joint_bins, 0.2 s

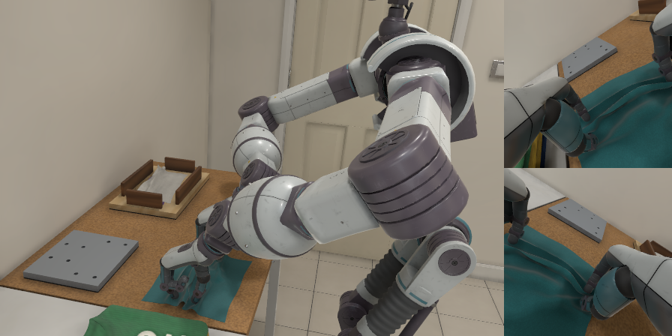R joints 83 9 -101 112 24 -95 109, 494 204 19, -1 6 -100, 100 -4 -1, 0, tips 22 44 152, 24 71 153, 9 55 82. L joints 96 86 -115 125 24 -37 73, 506 401 21, -1 -5 -100, -100 4 1, 16, tips 21 -33 153, 23 -84 155, 9 -54 93. Torso joints 503. Base. Camera 209 1259 697, 17 -92 -36, -98 -20 6

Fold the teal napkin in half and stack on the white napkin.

128 128 128 128 128 128 128 12 128 126 128 128 129 128 128 129 130 128 128 128 128 128 128 128 30 128 127 128 130 136 127 128 128 128 128 128 128 128
